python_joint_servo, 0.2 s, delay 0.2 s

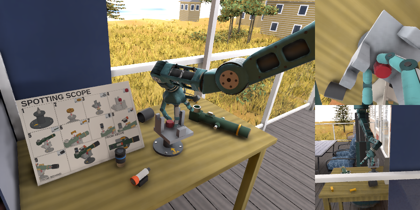R joints -19 44 43 -41 -97 -78, 576 91 127, -1 -4 -100, -9 100 -4, 89, tips 0 -113 136, 26 15 153, -14 8 148. Torso joints 792. Base. Camera -20 572 589, 74 -49 -46, -54 -84 4
arm.servo_j([-0.332, 0.761, 0.757, -0.713, -1.697, -1.362])
arm.gripper.move(0.089)
arm.move_thumb(0.000, -0.113, 0.136)
arm.move_index(0.026, 0.015, 0.153)
arm.move_middle(-0.014, 0.008, 0.148)
torso.move(0.792)
base.move(0.000, 0.000, 0.000)

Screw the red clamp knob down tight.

arm.servo_j([-0.379, 0.809, 0.659, -0.701, -1.686, -1.292])
arm.gripper.move(0.096)
arm.move_thumb(0.000, -0.112, 0.137)
arm.move_index(0.024, 0.014, 0.152)
arm.move_middle(-0.025, 0.014, 0.153)
